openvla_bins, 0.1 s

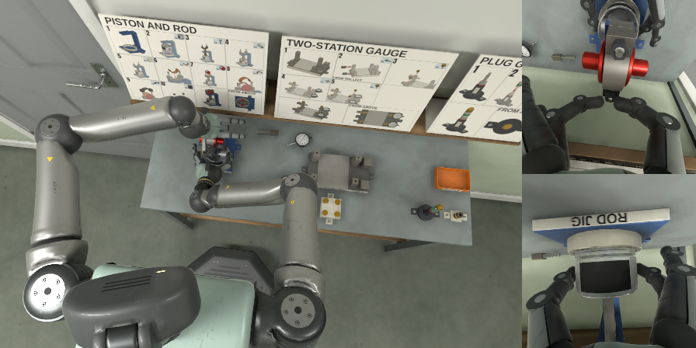R -168 -74 1318, 11 -70 71, -99 -12 4, 77, tips 0 -52 145, 23 78 145, 0 43 145, -23 77 145. L -158 -156 1176, 10 -11 99, -99 -10 9, 11, tips 0 15 129, 23 -102 129, 0 -14 130, -23 -97 134. Base. Camera 1307, 0 -27 -96

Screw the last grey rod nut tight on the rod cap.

128 128 128 128 128 128 125 128 128 128 128 128 128 128 128 128 128 128 128 128 128 128 128 128 128 0 128 129 128 128 128 128 128 129 128 128 128 128 128 128 128
